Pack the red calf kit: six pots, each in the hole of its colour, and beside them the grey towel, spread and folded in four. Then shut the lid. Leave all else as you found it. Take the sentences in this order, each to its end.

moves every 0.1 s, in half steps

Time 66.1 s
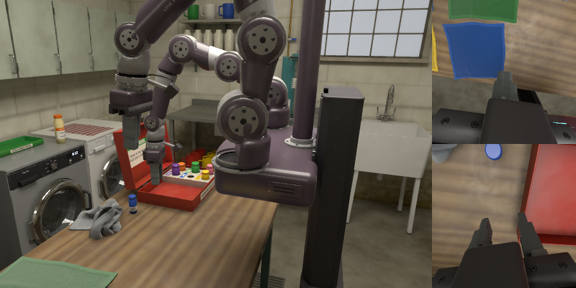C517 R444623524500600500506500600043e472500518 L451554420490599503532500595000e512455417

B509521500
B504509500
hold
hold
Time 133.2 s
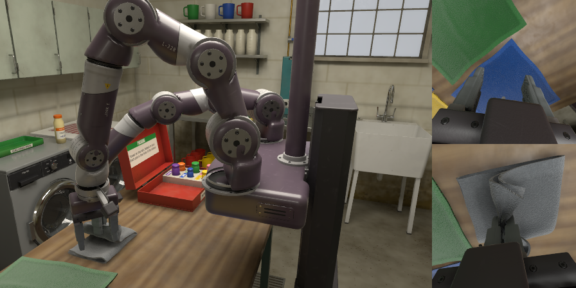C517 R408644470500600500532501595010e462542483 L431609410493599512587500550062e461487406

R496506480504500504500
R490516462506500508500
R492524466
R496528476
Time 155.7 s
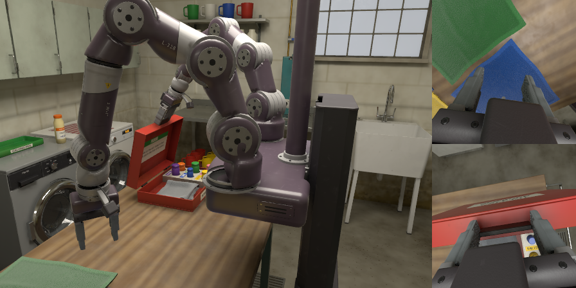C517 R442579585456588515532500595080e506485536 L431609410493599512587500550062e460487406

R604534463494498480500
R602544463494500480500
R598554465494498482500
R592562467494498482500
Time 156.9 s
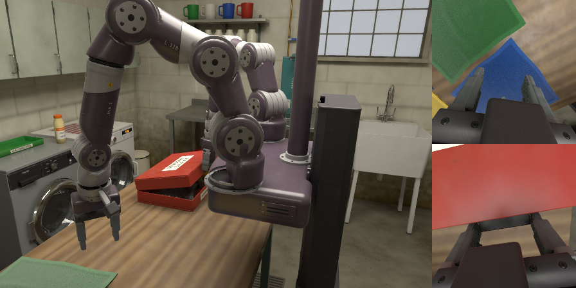C517 R492626568492600503532500595080e508502549 L432608410493599512587500550062e460487406

R502566502496498492500
R494532506
R492508506500498500500
hold
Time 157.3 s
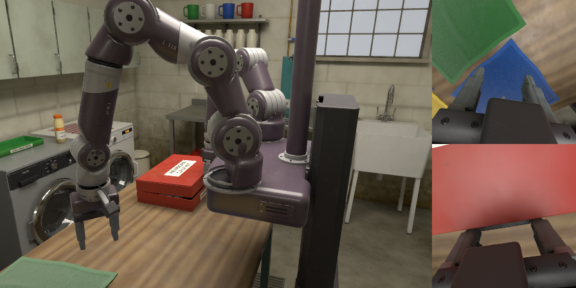C517 R494635567497600501532500595080e504509554 L431609410493599512587500550062e460487406

hold
R490510508502498498490
R488522508502498496500
R486528510
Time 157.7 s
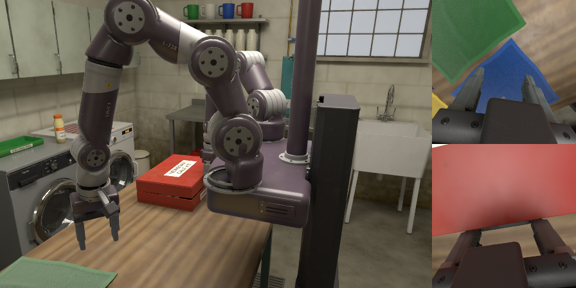C517 R494637567498600501532499595080e501510557 L431609410493599512587500550062e460487406

R484530512
R484522512
hold
R484514512496498500500
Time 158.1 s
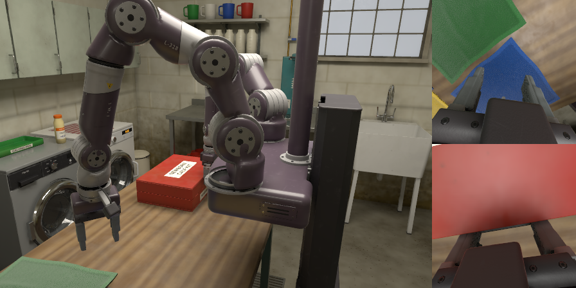C517 R494639567498600503532498595080e500512558 L432609409493599512587500550062e460487406

hold
hold
R484512512498498500514
hold
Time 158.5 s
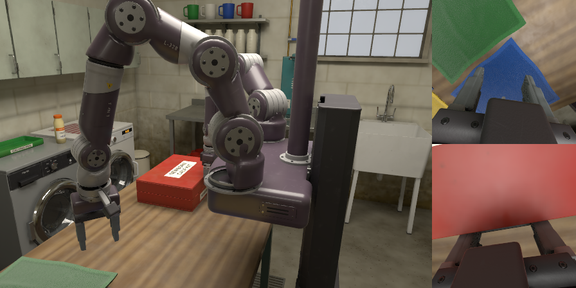C517 R494639567499600502532498595081e500512558 L432609409493599512587500550062e460487406

hold
hold
R486500512500498502500
R494482508
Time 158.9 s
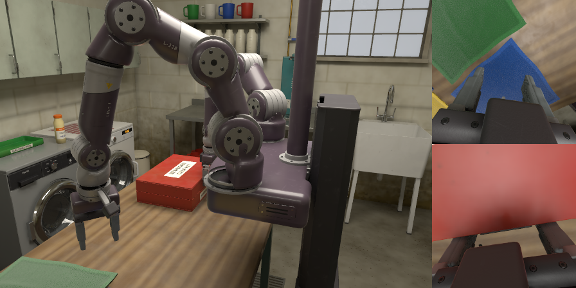C517 R493641567499600501532499595094e501513557 L431609410493599512587500550062e460487406

R504458506
R512434500
R518422494
R520418492
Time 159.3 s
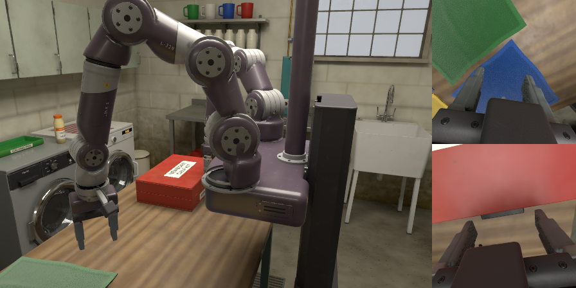C517 R495628568498600501531499595094e505501554 L430609410494599512587500550062e460487406

R518424494
R512440496
R506456500
R504476500
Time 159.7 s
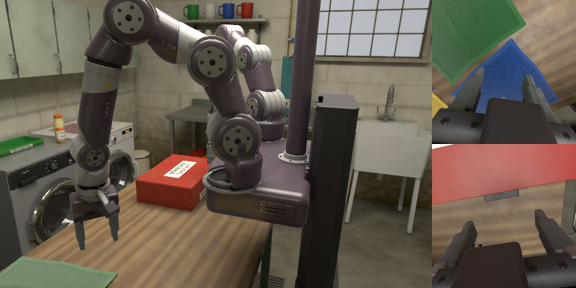C517 R498614567498600501531499595094e511490547 L431609410493599512587500550062e460487406

R502492500
hold
hold
hold
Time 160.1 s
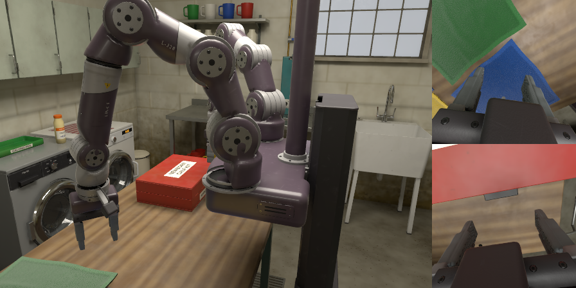C517 R498614567498600501531500595094e511489547 L431609410493599512587500550062e460487406

hold
hold
hold
hold
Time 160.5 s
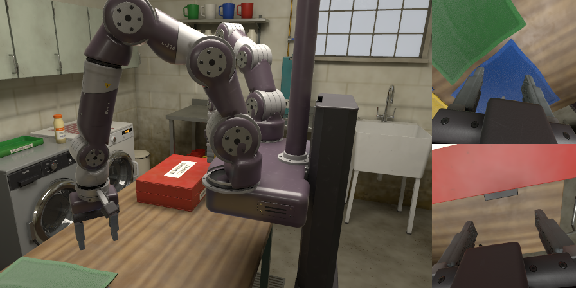C517 R498614567498600501531500595094e511489547 L431609410493599512587500550062e460487406

hold
hold
hold
hold
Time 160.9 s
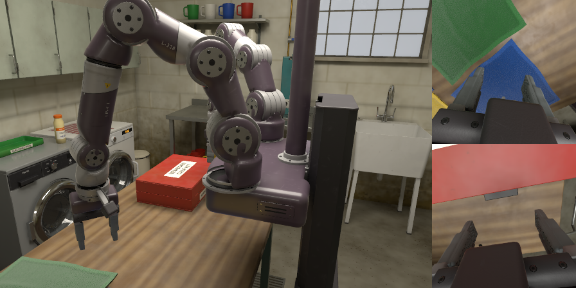C517 R498614567498600501531500595094e511489547 L431609410493599512587500550062e460487406

done
